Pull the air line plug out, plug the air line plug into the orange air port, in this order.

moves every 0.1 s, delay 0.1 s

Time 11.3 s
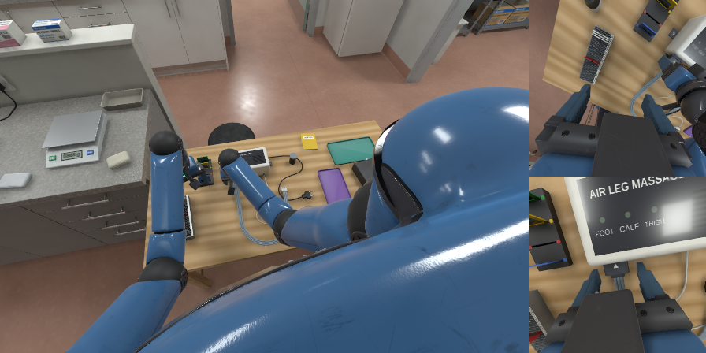C559 R466714374496598521598500520066e517646298 L436671341500600500585500553094e442637265

R500506501
hold
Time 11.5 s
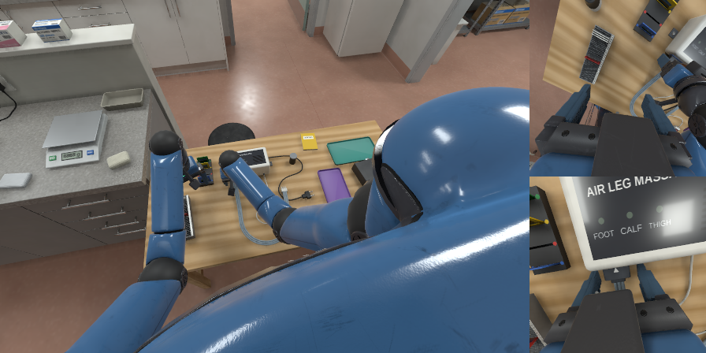C559 R466717375496598521598500520066e516646299 L436671341500600500585500553094e442637265

hold
R500500500500501500460
R500500500500501500460
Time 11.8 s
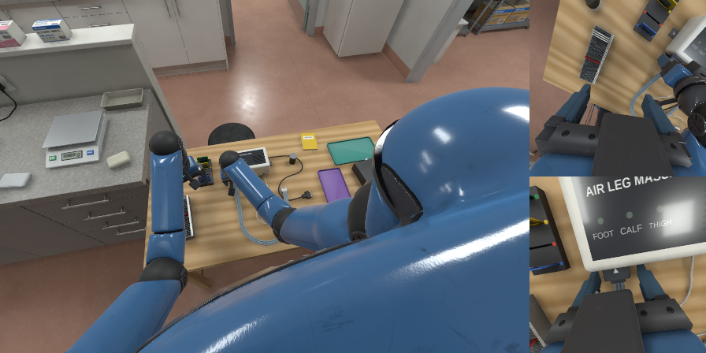C559 R466717375496598521598500520066e516646299 L436671341500600500585500553094e442637265

R500499500500500500460
hold
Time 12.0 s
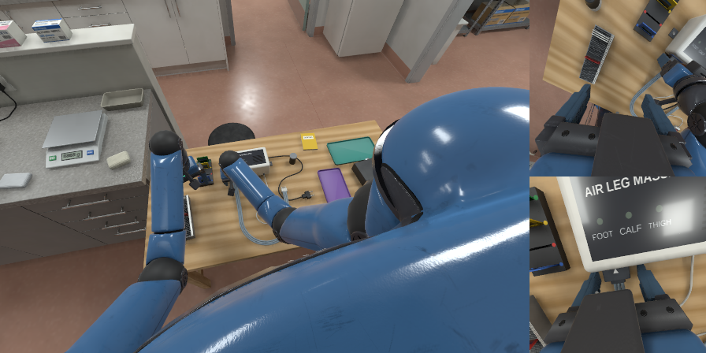C559 R466717375496598521598500519065e516646299 L436671341500600500585500553094e442637265

R500500499500500500460
R500500499500500500460
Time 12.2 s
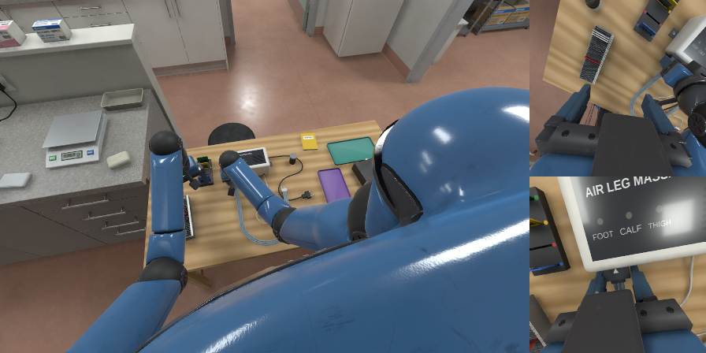C559 R466717375496598521598500519041e516646299 L436671341500600500585500553094e442637265

R501500500500500500490
R501500500500500500490
R501500500500500500490
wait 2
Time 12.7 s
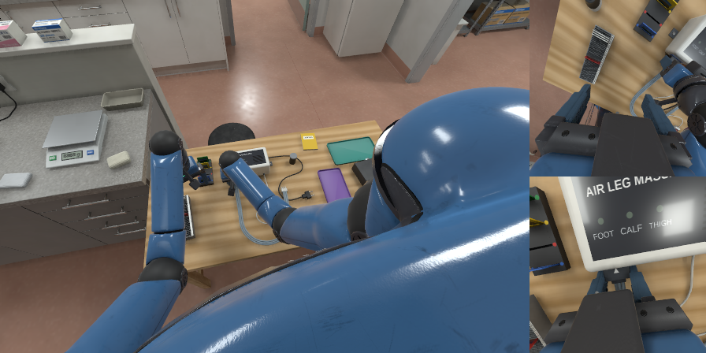C559 R466717375495598521598500519041e516646299 L436671341500600500585500553094e442637265

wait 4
R501500496
R502500492
R503500487
